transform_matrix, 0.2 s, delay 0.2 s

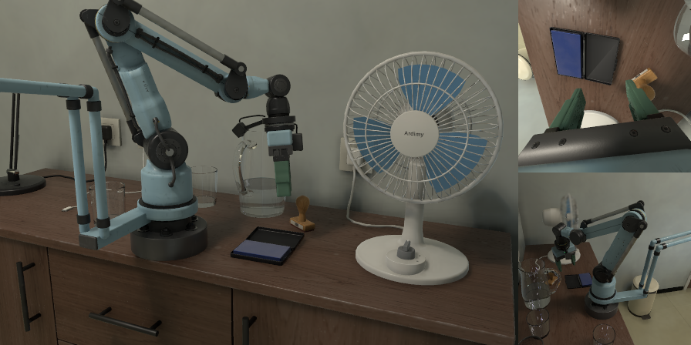R 200 138 112, 15 -12 -98, -34 93 -17, 66. Camera 586 -836 422, -40 88 -25, 91 42 0
matrix: -0.930 -0.338 0.145 0.200 -0.356 0.926 -0.122 0.138 -0.093 -0.165 -0.982 0.112; gripper: 0.066

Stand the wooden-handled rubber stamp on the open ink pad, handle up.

matrix: -0.693 -0.647 0.318 0.194 -0.592 0.762 0.262 0.171 -0.411 -0.007 -0.911 0.113; gripper: 0.070
